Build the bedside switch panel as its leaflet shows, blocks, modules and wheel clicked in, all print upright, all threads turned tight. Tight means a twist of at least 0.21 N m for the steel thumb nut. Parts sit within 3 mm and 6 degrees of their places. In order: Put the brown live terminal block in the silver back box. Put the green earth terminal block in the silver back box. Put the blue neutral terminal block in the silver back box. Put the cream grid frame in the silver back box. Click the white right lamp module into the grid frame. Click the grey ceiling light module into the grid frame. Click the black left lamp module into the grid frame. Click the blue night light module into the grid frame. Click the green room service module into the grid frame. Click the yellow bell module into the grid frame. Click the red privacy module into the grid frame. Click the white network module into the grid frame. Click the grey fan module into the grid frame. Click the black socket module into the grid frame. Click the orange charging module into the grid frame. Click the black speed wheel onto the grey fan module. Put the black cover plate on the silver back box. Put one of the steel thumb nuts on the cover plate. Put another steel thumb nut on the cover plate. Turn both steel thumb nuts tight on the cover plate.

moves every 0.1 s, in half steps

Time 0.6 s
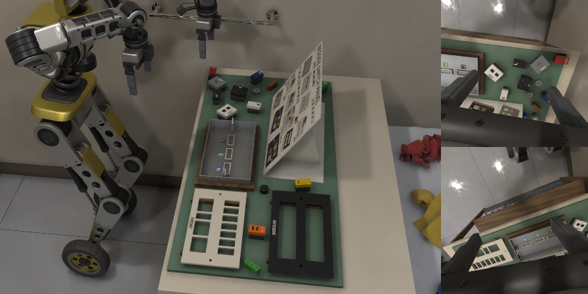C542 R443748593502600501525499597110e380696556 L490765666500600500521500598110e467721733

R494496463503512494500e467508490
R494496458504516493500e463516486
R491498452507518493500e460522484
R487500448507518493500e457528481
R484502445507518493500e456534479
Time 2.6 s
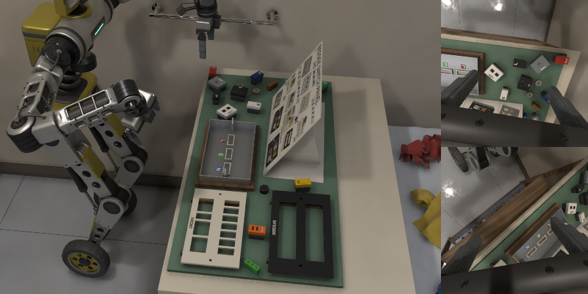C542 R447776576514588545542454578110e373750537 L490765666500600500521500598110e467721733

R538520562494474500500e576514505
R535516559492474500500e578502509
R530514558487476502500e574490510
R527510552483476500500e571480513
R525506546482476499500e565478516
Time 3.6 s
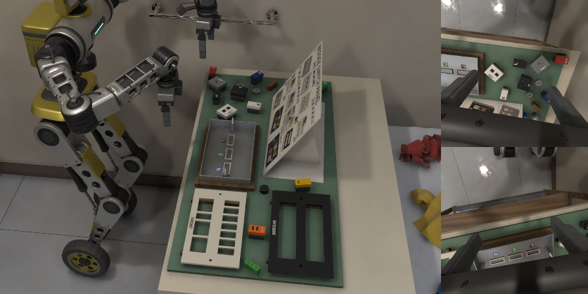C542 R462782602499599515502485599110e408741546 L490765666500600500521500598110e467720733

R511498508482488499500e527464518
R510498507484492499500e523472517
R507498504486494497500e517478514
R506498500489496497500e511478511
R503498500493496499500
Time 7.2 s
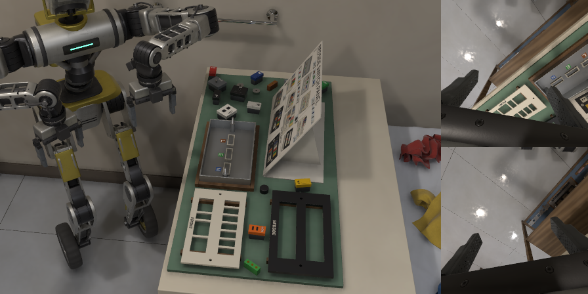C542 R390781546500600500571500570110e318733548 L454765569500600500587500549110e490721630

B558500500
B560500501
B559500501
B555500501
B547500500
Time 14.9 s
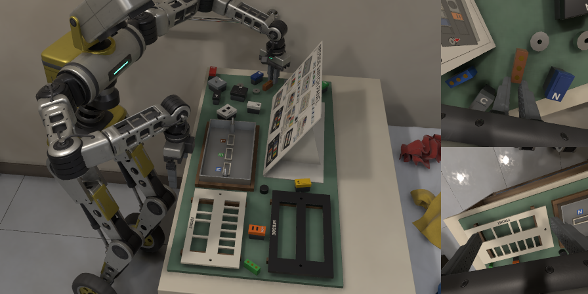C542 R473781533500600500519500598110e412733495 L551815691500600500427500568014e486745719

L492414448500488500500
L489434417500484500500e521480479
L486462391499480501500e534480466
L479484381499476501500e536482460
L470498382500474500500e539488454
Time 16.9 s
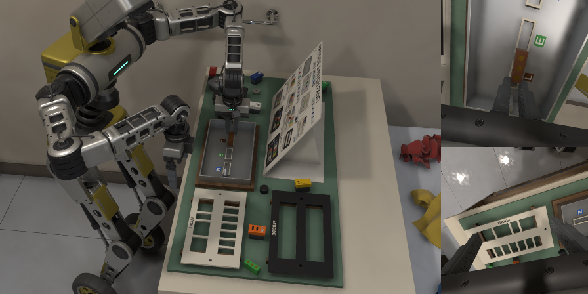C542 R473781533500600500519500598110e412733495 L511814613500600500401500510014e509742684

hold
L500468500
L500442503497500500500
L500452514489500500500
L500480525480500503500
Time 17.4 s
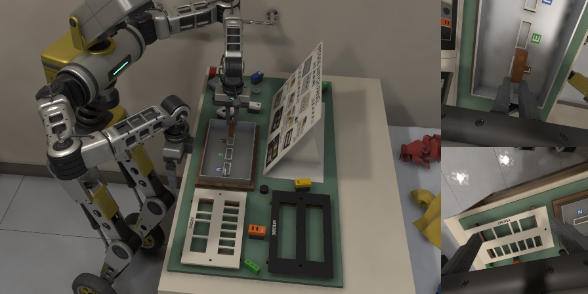C542 R473781533500600500519500598110e412733495 L511805615500600494401501510014e507739688

L500522520479500504500
L499554507486500503500e489522531
L500548500493500501500
L501526499
hold
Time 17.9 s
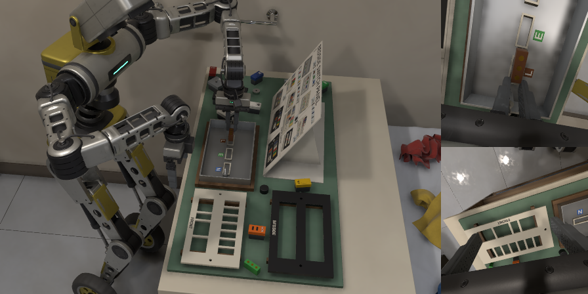C542 R473781533500600500519500598110e412733495 L511814617498599484401499510014e504744696

L500502500
hold
hold
L502496513499502499500
L502494524
L502500518
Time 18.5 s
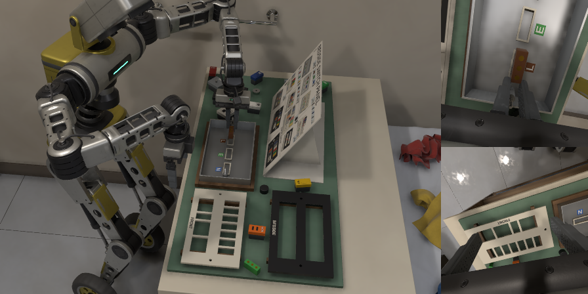C542 R473781533500600500519500598110e412733495 L512814620498599483401500511014e503744699

L500508506
hold
L500502500
hold
hold
L500508500
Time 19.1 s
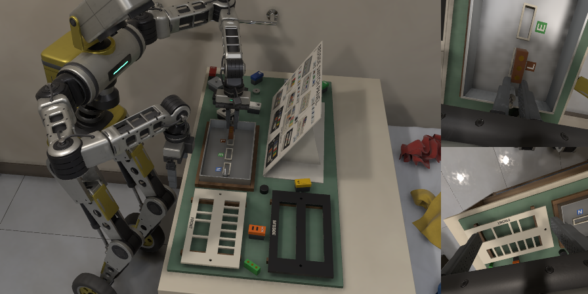C542 R473781533500600500519500598110e412733495 L512815621498599484401500511014e503744699

L500514500
L500516500
L500516500
L500514500
L500512500
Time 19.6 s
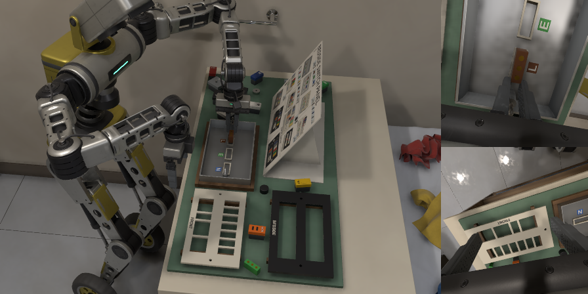C542 R473781533500600500519500598110e412733495 L512819621498599484401500511014e503746699

L500510500
L500508500
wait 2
L500500500
hold
L500502500
L500510500
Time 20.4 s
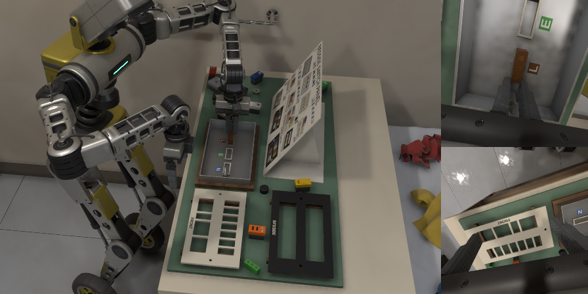C542 R473781533500600500519500598110e412733495 L512821621498599484401500511014e503747698

L500518500
L500524500500498500500
L501532501
L501534501
L501532501
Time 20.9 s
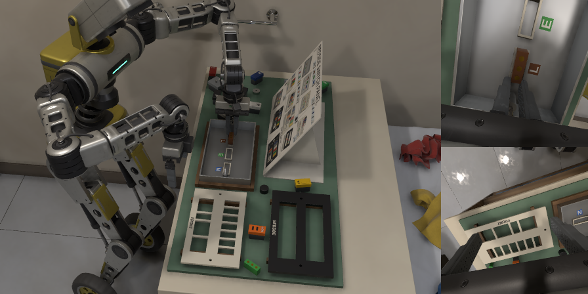C542 R472781533500600500519500598110e412733495 L512821621499598482401501511014e503747699

L500520500
L500510500
L500500500
L500494500
L500492500500500500500
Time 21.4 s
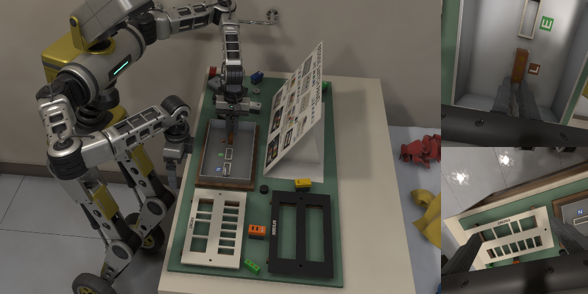C542 R473781533500600500519500598110e412733495 L512821621498599484401500510014e503747698

hold
hold
hold
L500512500
L500524500
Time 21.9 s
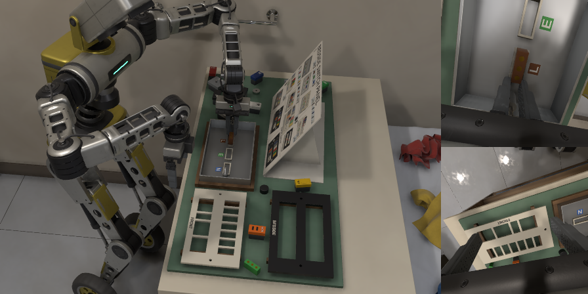C542 R473781533500600500519500598110e412733495 L512821620499599483401501511014e503747699

L500530500e504502493
L501540501e506506489
L501542501e504516490
L500538503e504516490
L500522503e504508490
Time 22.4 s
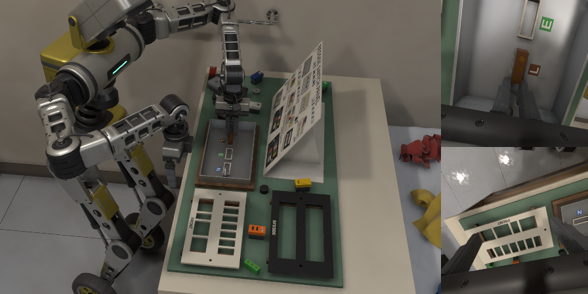C542 R472781533500600500519500598110e412733495 L512822620499598481401501511014e503747699

L500508503e503502494
L500498503e503496494
L500492503
L500490500
hold
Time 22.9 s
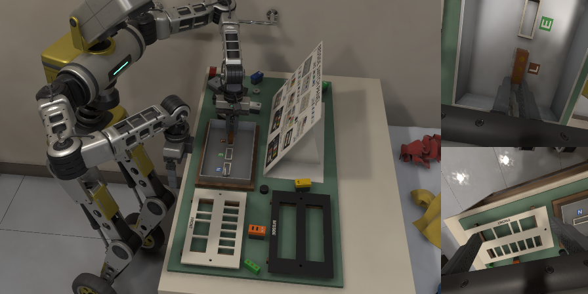C542 R473781533500600500519500598110e412733495 L512821621499599483401500511014e503746698

hold
hold
L500506500
L500512500500500500510
hold
hold
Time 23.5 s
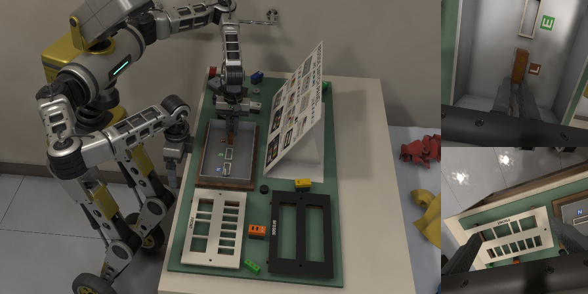C542 R473781533500600500519500598110e412733495 L512822621499599483401500511014e503747698

L500502500
hold
hold
hold
hold
L500486500
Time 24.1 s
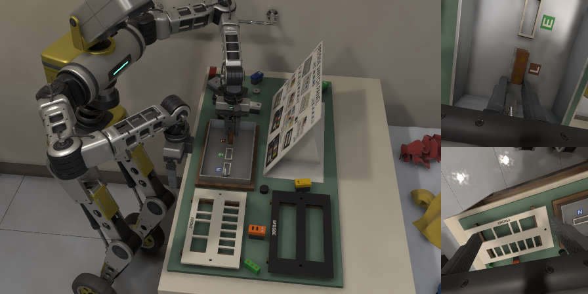C542 R473781533500600500519500598110e412733495 L512822621499599483401500511024e503747698

L500472500
L500466500
L500470497
L498482487
L497496475
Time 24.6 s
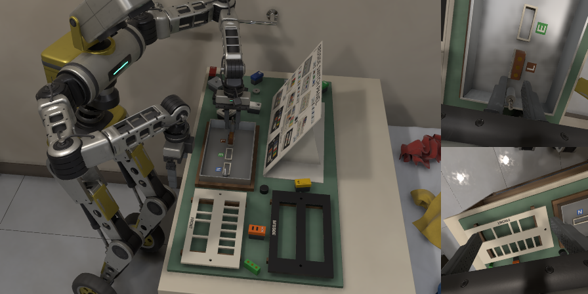C542 R473781533500600500519500598110e412733495 L512815620499599483401500511024e503744698

L497500469
L497500472
L497500483
hold
hold
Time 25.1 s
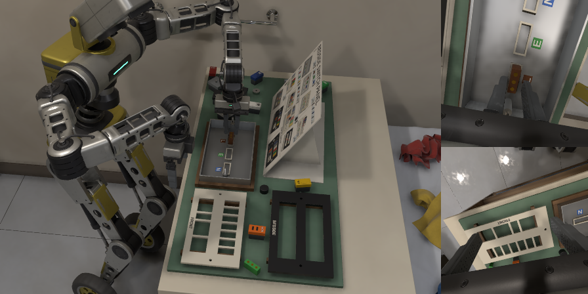C542 R473781533500600500519500598110e412733495 L511815614499599483401500511024e505745693

L500500500500500500476
hold
hold
hold
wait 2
L500510500
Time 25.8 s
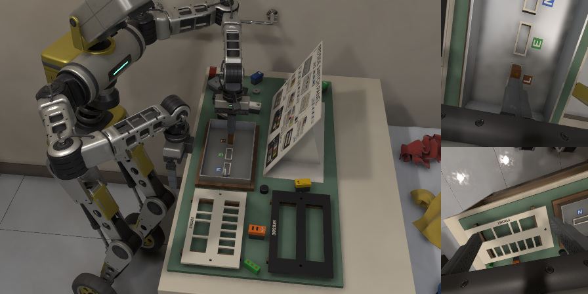C542 R473781533500600500519500598110e412733495 L511815614499599483401500511000e505745693

L500520500
L500526500
L501528501
L501538501501500501500
L501548501
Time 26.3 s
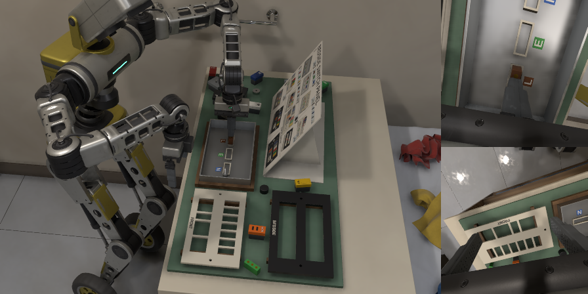C542 R472781533500600500519500598110e412733495 L511817614499598482401501511000e505746693

L500550503
L500548503e505508486
L501536501e505504486
L501522501
L501506501
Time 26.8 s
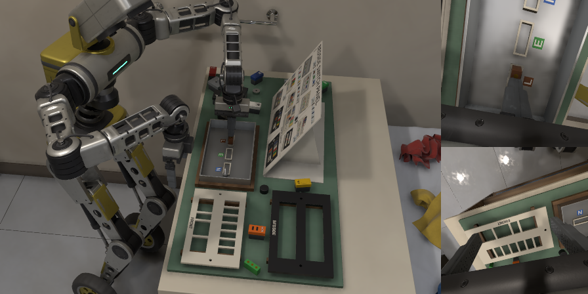C542 R472781533500600500519500598110e412733495 L511817614498598482401500511000e505745693

L500492500
L500482500
L500480500
L500488500
hold
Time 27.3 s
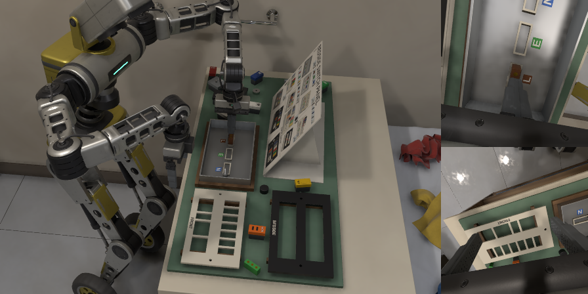C542 R473781533500600500519500598110e412733495 L511814614498599484401500511000e506744693

hold
hold
L500504500
L500506500
hold
hold
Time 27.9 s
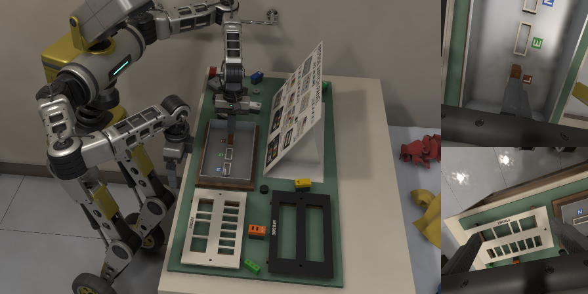C542 R473781533500600500519500598110e412733495 L511815614498599484401500511000e506744693

hold
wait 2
L500510500
L500520500
L500526500
L501530501
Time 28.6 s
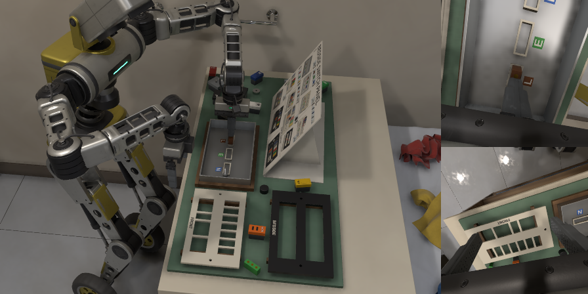C542 R473781533500600500519500598110e412733495 L511817614498599483401500511000e506745693

L501542501
L501558501
L500562503504502501500
L506504497501500501510
L506504497501500501505
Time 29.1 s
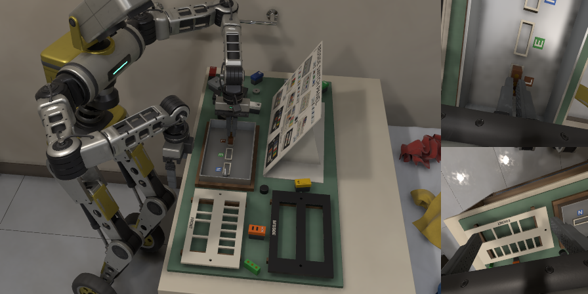C542 R473782533500600500519500598110e412733495 L512817613498598482401500510010e505746693

L504506496
hold
hold
R503502500 L500504503
L499502501
R500500500 L499500501
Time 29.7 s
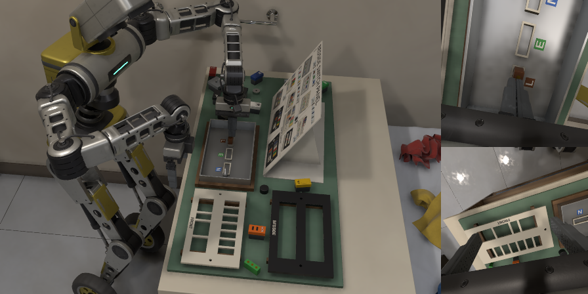C542 R473781533500600500519500598110e412733495 L512817613499598482401501510000e505746693

L497488503503500500500
L494478506506502500500
L496482504
hold
hold
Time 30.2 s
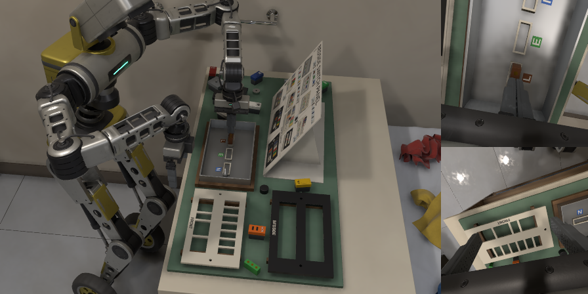C542 R473781533500600500519500598110e412733495 L511814614499599484401500511000e505745693

hold
L500500500500500500527
hold
hold
hold
L500508500
